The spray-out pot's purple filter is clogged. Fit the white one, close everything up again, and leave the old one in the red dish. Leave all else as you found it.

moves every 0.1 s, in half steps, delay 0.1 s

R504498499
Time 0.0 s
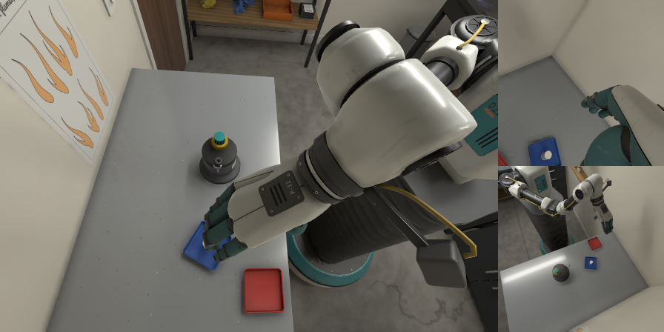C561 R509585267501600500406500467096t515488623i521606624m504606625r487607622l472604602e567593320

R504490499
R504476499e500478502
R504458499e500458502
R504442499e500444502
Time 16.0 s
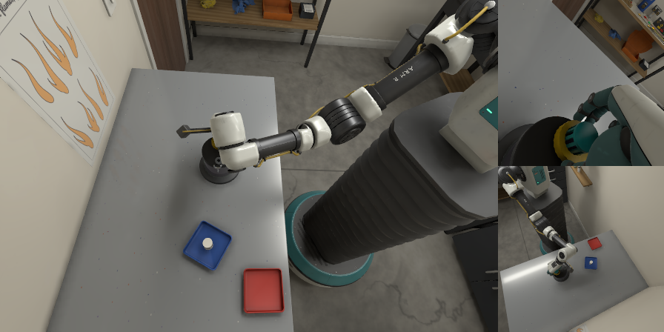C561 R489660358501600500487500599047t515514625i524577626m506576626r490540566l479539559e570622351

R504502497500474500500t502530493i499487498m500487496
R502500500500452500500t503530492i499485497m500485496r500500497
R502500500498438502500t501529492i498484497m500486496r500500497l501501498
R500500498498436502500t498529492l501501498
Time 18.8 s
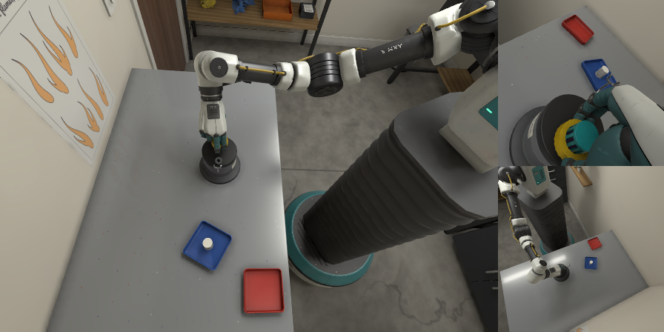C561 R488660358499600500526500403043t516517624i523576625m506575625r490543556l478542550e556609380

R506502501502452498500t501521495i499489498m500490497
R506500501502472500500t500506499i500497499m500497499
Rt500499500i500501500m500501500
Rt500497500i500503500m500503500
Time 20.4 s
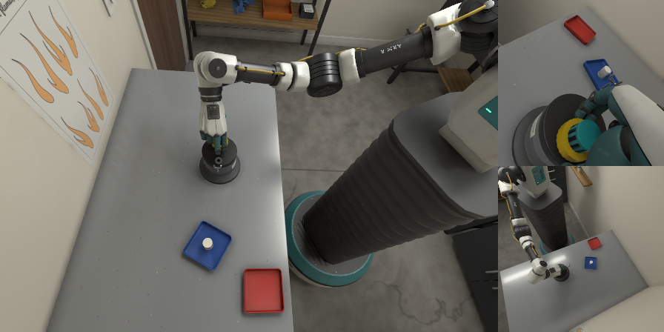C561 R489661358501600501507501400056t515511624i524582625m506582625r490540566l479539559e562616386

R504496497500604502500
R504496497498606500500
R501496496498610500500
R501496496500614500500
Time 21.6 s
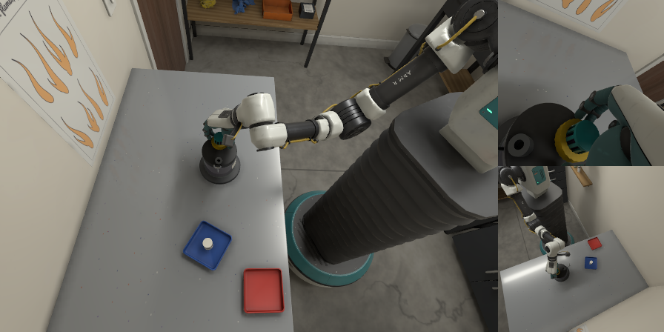C561 R489661358499600499427500568056t515511624i524582625m506582625r490540566l479539560e581633359

R502494498502604498500t500505500i500495500m500495500
R504494497504578497500
R506494499502548498500t500505500i500495500
Rt500499500i500495500m500495500
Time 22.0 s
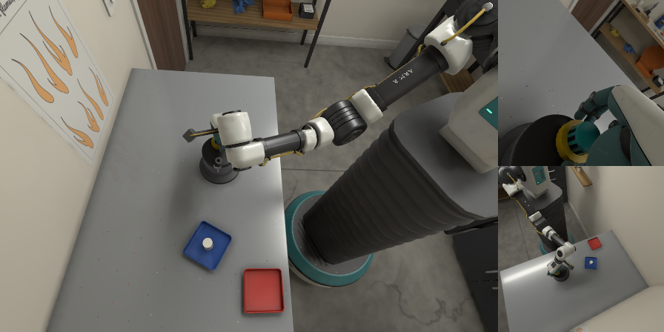C561 R489661358500600500478500598049t515514624i524579625m506578625r490540566l479539560e572624352

R504494499500496500500t501500500i500499500m500499500
R504496497500474500500t501512499i499495499m500496499r500500499l500500499
R504496497500444500500t502524496i499491499m500492498r500500497l501500497
R502496498500412500500t501530493i499487497m500488496
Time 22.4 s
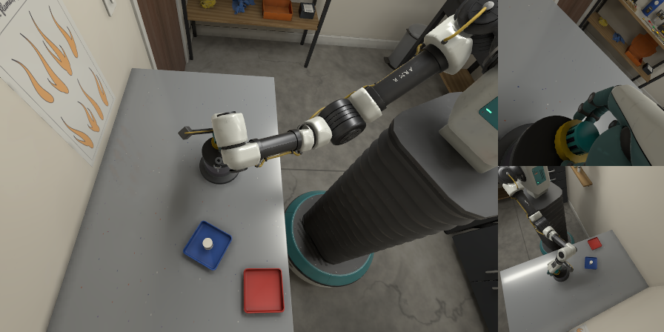C561 R489661358501600500476500597046t516516624i524577625m506577625r490540565l478539559e574626353

R502496500500392500500t501527493i499486497m500487496r500500497l501501497
R502496500498384500500t501528493i498484497m500485496r500500497l501501497
R502496500498382500500
R502496500500380502500r500500497l500500498
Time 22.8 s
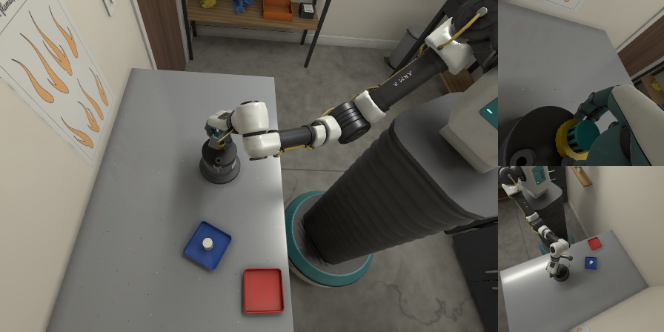C561 R489661358501600500417501556044t515518624i524576625m506576625r490540561l479540555e585636366

R504496499500382502500r500500497l500500498
R504496499500384500500
R504496499498382498500r500501498l500501498
R504498499498382498500
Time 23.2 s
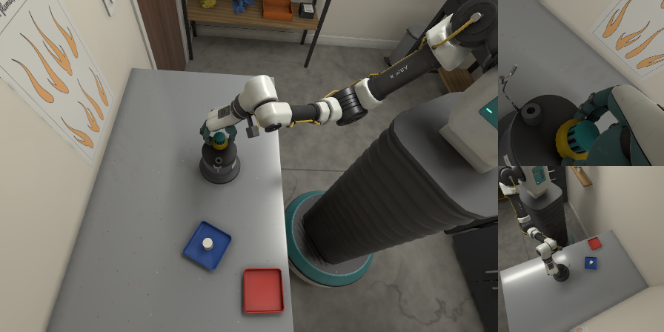C561 R489661358500600501402500479044t515518624i524576625m506576625r490540558l479540553e585635386

R504496499498386498500
R504496499498390498500t501528493i499484497r499501499l500501499
R504498499498392498500
R504498499500392498500
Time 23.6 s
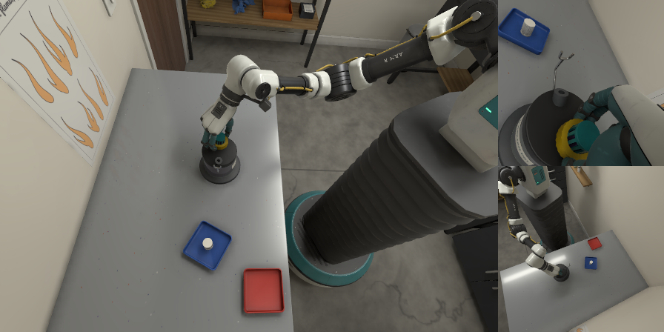C561 R489661358500600501438501421044t515518624i524576625m506576625r490541557l479541552e578628395

R504498499500394498500r500501499
R504498499500406500500
R504498499498418500500
R504498501500426500500
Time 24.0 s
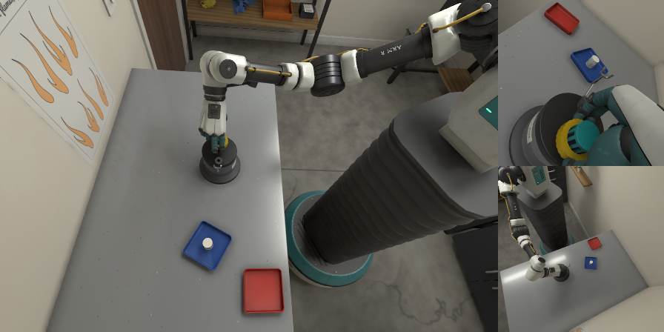C561 R489661358500600500511500401043t514518624i524576625m506576625r490542556l478542551e560614384

R504496499500436500500
R504496499502448500500t502523495i498488498m500488497
R506496499500468500500t500509499i499495500m500495499
Rt500499500i500501500m500501500
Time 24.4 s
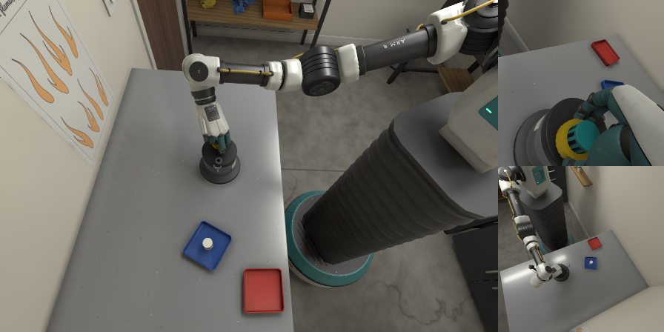C561 R489661358500600500547500412044t515518624i524576625m506576625r490542556l478542551e552602374

Rt499497500i500503500m500503500
Rt499496500i500505500m500505500
Rt500495500i500506500m500506500r500498503l500499503
Ri500503500m500504500r500498506
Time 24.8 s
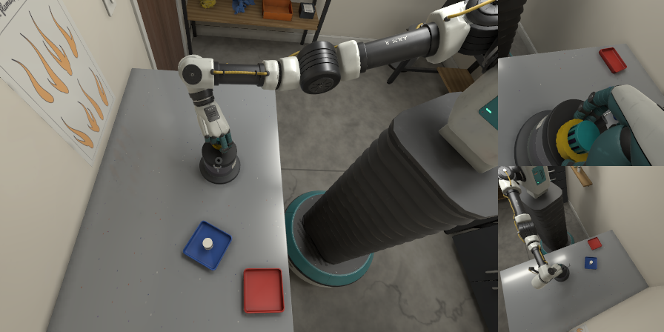C561 R489661358500600500552500415052t514514624i524580626m506580625r490542556l478541551e550599372

Rt501498500m500501500r500500505l501497504
Rt501500500r500500503l501499504
Rr500500502l500500503
Rt500501500r500500502l500500503
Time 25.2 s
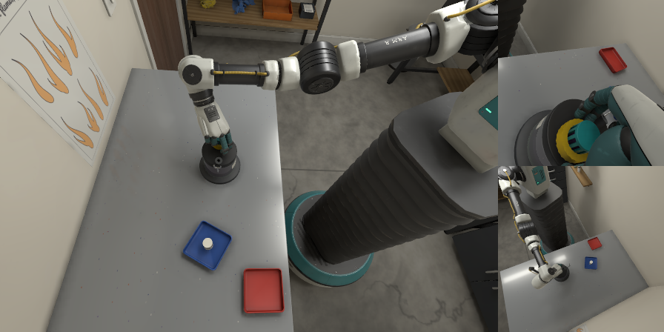C561 R489661358500600500552500415056t515511624i524582625m506583625r490541562l479539556e550599372

Rr500500502
Rr500500502
Rr500500502l500500501
hold
Rr500500501
R508494501
hold
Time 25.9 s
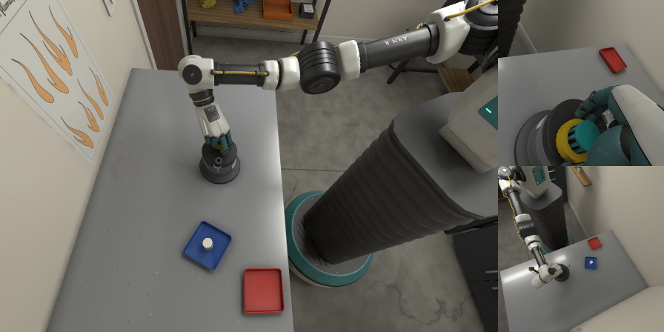C561 R489661358500600500552500415056t515512624i524582625m506583625r490541565l478539559e550600373

hold
hold
R504496499500518500500
R504496499500538500500
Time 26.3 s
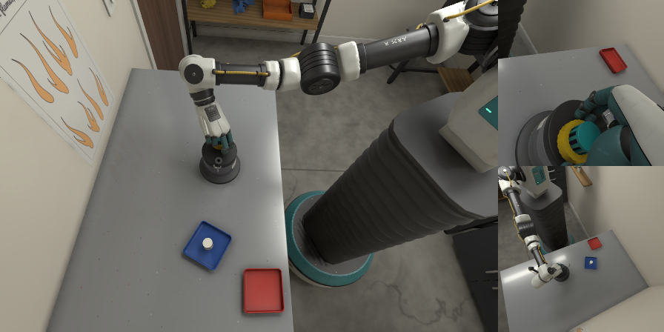C561 R489660358500600500551500414056t515512624i524582625m506583625r490541565l478539559e552602374

R506496501502558500500
R504496499500570502500
R504496499500578500500
R504496499500590500500
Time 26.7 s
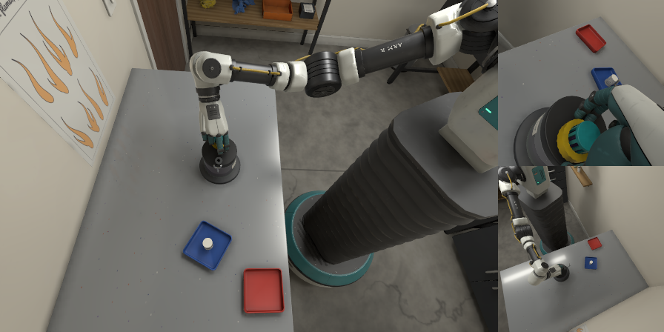C561 R489661358500600501512501401056t515512624i524582625m506583625r490541565l478539559e563617387

R504496497500602500500
R504496497500608502500
R503496495498610502500
R503496495498610502500
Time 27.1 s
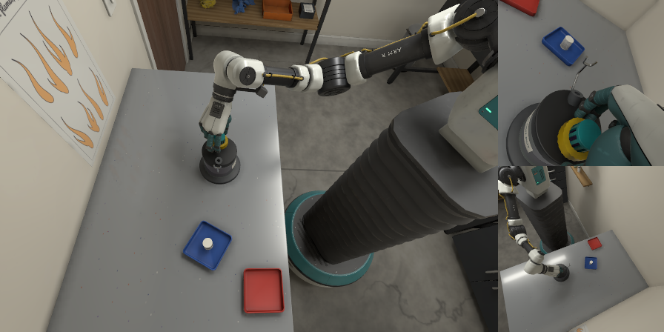C561 R489660358500600501446501416056t515512624i524582625m506583625r490541565l478539559e578628396

R503498495500612500500
R502496498500616500500
R500498498502618500500
R500498498502620500500
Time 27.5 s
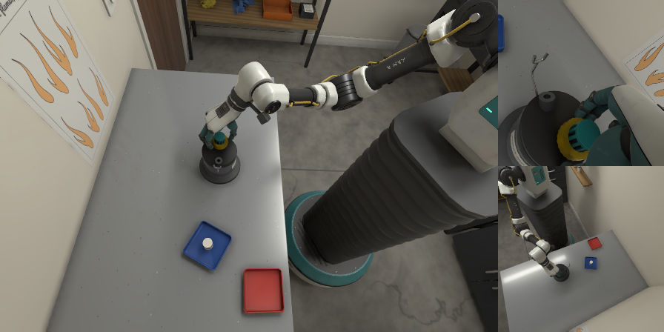C561 R489660358500600499403500478056t515512624i524582625m506583625r490541565l478539559e587636383

R502498498502620500500
R502498498502618500500
R502498498504618497500
R502496498504618497500
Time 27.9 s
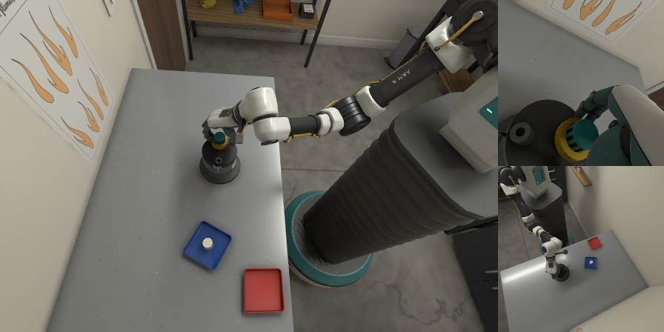C561 R489660358500600499412500547056t515512624i524582625m506583625r490541565l478539559e586636367

R504496497502618498500t500502500i499498500m500498500
R504494497502600498500t500505500i499495500m500495500
R504494497502574498500
R504494497502542500500t500504500i500495500m500495500
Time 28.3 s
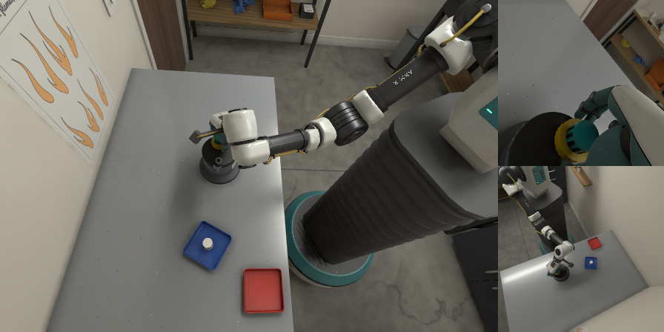C561 R489661358500600499469501595052t515513624i524581625m506581625r490541565l478539559e574626353

Rt501499500i500495500m500495500
R504494499500490500500t501499500i501500500m500495500
R504494499500468500500t501503500i500499500m500499500
R504496497500438500500t501512499i499496499m500497499r500500499l501500499
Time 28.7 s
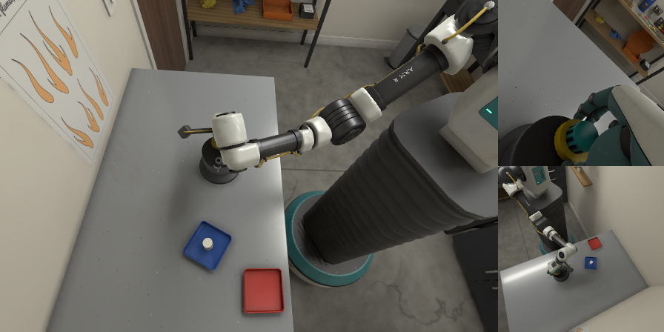C561 R489660358500600500485500599048t515513625i524577626m506576626r490541565l478539559e571623351

R502498498500408500500t501519497i499491498m500493497r500500497l501500497
R502498500500388500500t501520496i499489498m500490497
R502496500500382500500t501519496i499487498m500489497r500500497
R502496500500382500500r500500497l501501498
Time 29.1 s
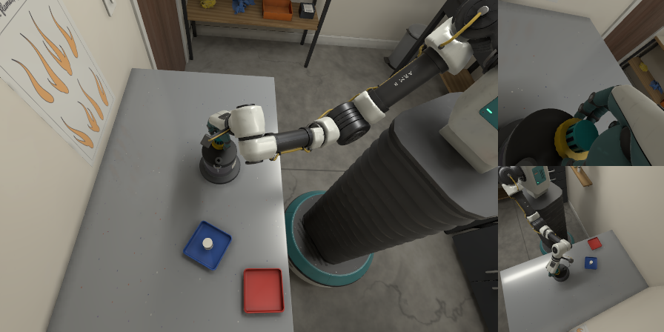C561 R489660358500600500427500569043t515518624i524577625m506575625r490541563l479539557e583635363

R504496497500382500500l501501498
R504496497500382500500r500500497l500501498
R504496497498384500500
R506496497498384500500r500501497l500500498
